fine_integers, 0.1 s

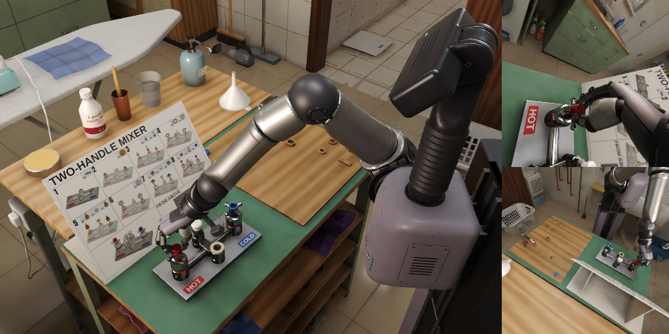R 542 -53 122, 1 0 -100, 97 24 1, 15, tips 14 25 104, 22 52 105, 8 54 104, -8 36 47. Base. Camera 302 626 1000, 7 -74 -67, -100 -9 -1
54238,-5318,12194,19264,24697,83,1545,1365,2509,10428,2188,5201,10493,764,5427,10440,-816,3570,4676,0,0,0

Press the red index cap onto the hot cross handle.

54128,-5210,12227,19260,24830,-9,78,1753,6189,8441,1706,3437,9709,481,3687,9651,-811,3498,4744,4,12,7
